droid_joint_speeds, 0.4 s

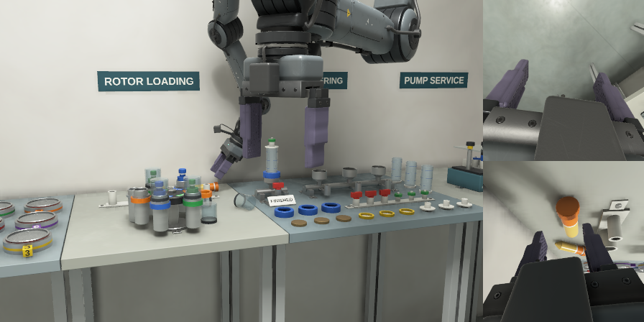R joints -33 40 -83 51 59 -25 -82, -115 -494 72, 41 -39 -82, 49 86 -17, 53. L joints 13 2 4 87 6 -100 -10, 505 294 301, 0 0 -100, 0 -100 0, 94. Torso joints 757. Base. Camera 957 655 394, -71 -68 -18, -69 72 0

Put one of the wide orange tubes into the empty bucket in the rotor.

[0.00, -0.02, 0.00, -0.03, -0.01, 0.00, 0.01, 0.44, 0.00, 0.00, 0.00, 0.00, 0.00, 0.00, 0.00, 0.00, 0.000, 0.000, 0.000, 0.000]
